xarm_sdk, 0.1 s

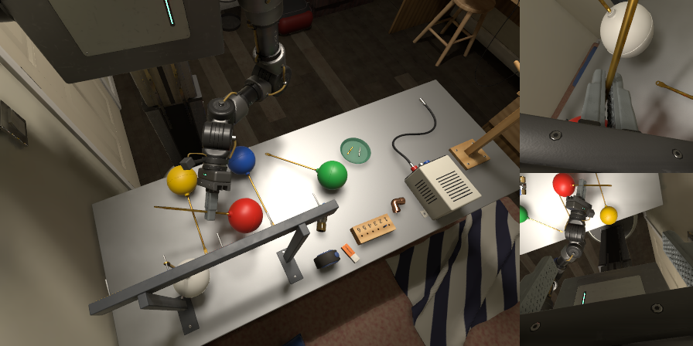R 383 -52 773, 0 0 -100, 0 -100 0, 110. L 419 42 191, 81 -34 -48, -59 -39 -71, 5. Camera 677 86 915, -42 15 -90, 29 96 2
right.set_servo_cartesian([383.4, -51.6, 773.1, 180.0, 0.0, 0.0])
right.set_gripper_position(850)
left.set_servo_cartesian([419.2, 41.7, 191.5, -124.2, -30.9, -93.9])
left.set_gripper_position(37)

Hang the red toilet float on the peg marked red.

right.set_servo_cartesian([383.5, -51.7, 773.1, 180.0, 0.0, 0.0])
left.set_servo_cartesian([437.1, 40.4, 199.5, -121.7, -43.1, -84.1])
left.set_gripper_position(0)
